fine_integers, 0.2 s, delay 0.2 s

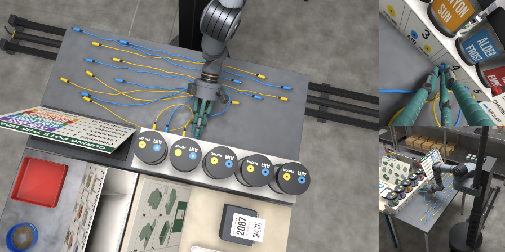R 576 71 48, 86 -2 -52, 52 -1 86, 18. Base. Camera 773 46 1058, -20 -1 -98, -19 98 3
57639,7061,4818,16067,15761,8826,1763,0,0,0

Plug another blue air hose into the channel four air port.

58998,7045,5155,15910,15690,8921,19,2,-4,-1
